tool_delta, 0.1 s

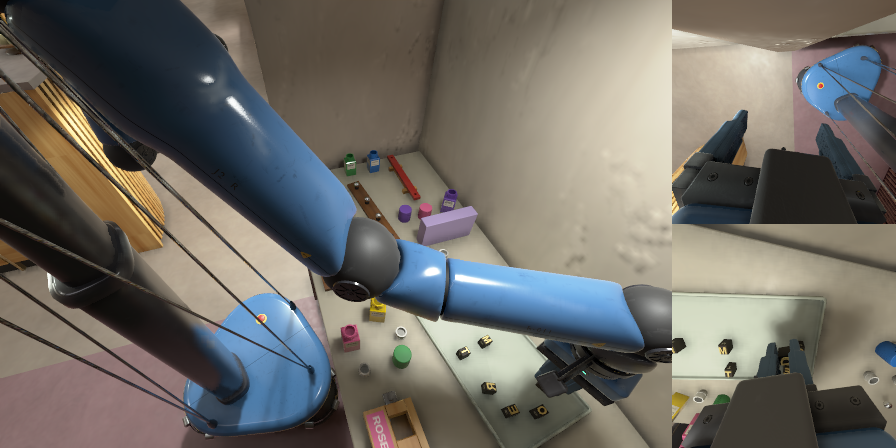R 321 553 134, 1 100 0, 59 0 -81, 17. L -324 486 828, 1 100 1, 1 1 -100, 94. Base. Camera 629, -4 75 66, 100 6 0

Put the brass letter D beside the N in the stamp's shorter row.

R491441500501499484483 L500500500500500500500 B500500500
